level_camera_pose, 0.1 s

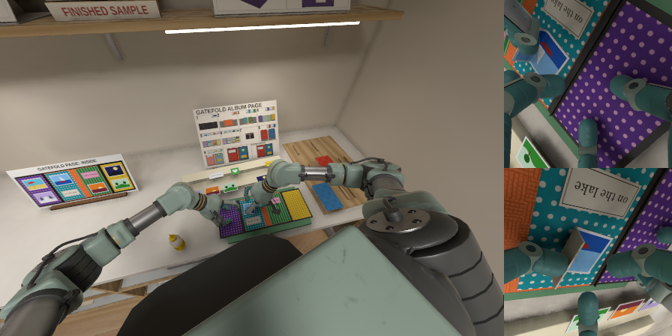R -9 646 352, -46 89 -4, -88 -46 -7, 35, tips 0 -27 132, 22 13 132, -22 13 132. L -88 648 321, 60 79 15, -18 31 -93, 44, tips 0 30 146, 26 -15 146, -26 -15 147. Base. Head -29 49. Camera 685, 0 75 66, 100 0 0
R498661338454589496412454493035t500500500i500500500m500500500 L478662330560579515482531407044t500500500i500500500m500500500 B500500500 E500500

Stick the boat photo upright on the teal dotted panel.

R498664338464593497407464493038t500496503i501500501 L478665330560579515482531407054t500507502m493498502
